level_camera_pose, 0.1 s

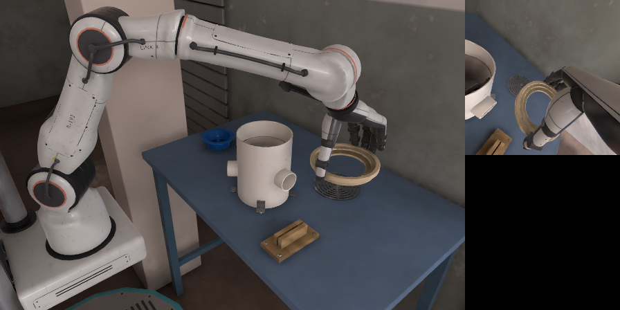R 256 468 726, 1 100 0, 71 -1 71, 136, tips 21 -22 172, 31 155 174, 6 156 175, -17 152 172, -40 145 147. Base. Camera 664, -1 53 85, 100 2 0
R564617432501600500571499571136t500500500i500500500m500500500r500500500l500500500 B500500500

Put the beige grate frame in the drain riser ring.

R556608437500600500569500572136t496515502i499483505m500490502r501493502l500501500
